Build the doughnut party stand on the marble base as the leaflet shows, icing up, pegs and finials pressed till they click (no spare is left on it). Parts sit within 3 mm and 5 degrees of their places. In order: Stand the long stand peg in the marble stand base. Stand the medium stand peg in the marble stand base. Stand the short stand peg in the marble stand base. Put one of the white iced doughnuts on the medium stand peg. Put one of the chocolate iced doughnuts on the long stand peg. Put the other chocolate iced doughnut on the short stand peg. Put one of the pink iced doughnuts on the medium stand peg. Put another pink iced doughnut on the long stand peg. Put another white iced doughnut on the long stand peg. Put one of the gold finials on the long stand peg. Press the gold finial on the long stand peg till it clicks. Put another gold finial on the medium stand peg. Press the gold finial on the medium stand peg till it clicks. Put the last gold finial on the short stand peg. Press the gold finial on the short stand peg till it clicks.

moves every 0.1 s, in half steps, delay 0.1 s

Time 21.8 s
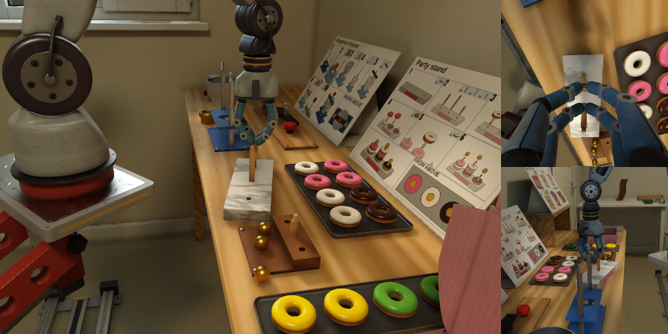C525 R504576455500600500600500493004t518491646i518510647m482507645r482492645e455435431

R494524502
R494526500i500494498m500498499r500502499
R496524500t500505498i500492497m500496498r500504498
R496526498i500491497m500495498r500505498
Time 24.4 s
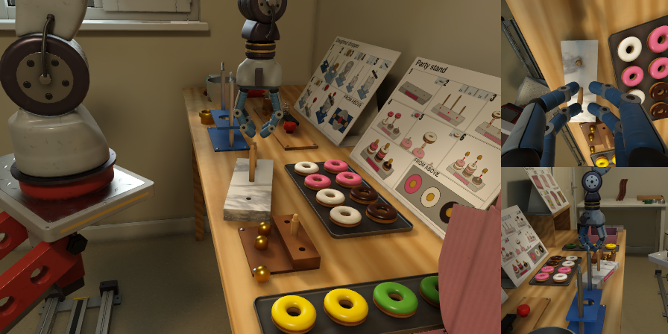C525 R506568444500600501600500493013t519485646i518514646m482513646r482487646e449432423

R527520386t500499501r500498501
R525522386
R525522384
R527524384
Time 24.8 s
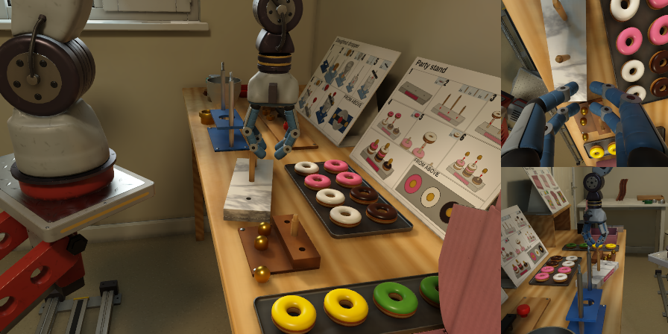C525 R510570424500600501600500493015t519484646i518516647m482515646r482485646e453433415

R527524386
R527522388
R525522394
R521524414
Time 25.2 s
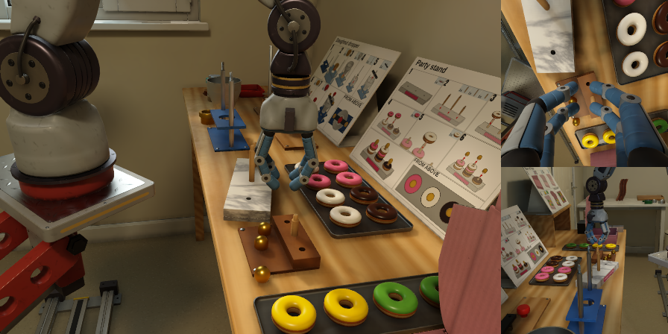C525 R516575398500600501600500493016t519484647i518516647m482515646r482484647e461436405

R515522438
R506514468
R502506488
R500502500498500500500
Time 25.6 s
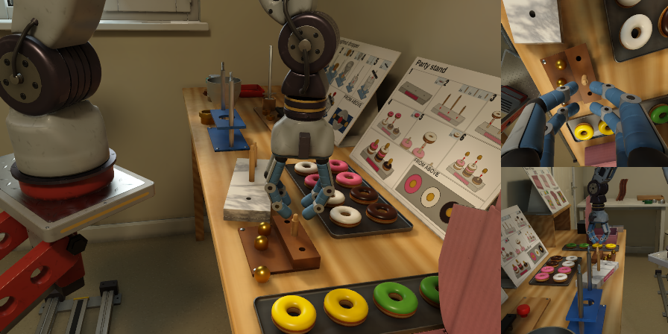C525 R519579384500600501600500493016t519484647i518516647m482515646r482484647e466439398

hold
R500500500
hold
R500510500
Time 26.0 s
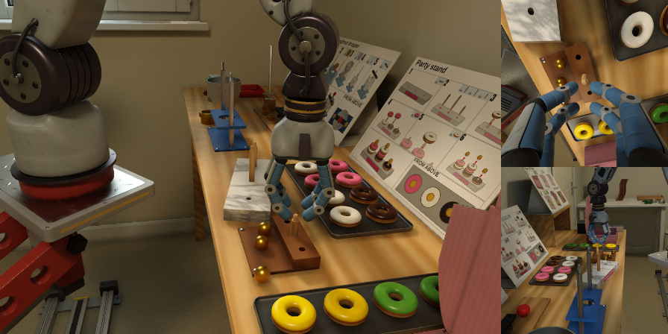C525 R519579384500600500600500493016t519484647i518516647m482515646r482484647e466439398

R500522500
R500528500
R500526500t500503500i500498500m500499500r500502500
R502520500t500506500i500494500m500495500r500505500
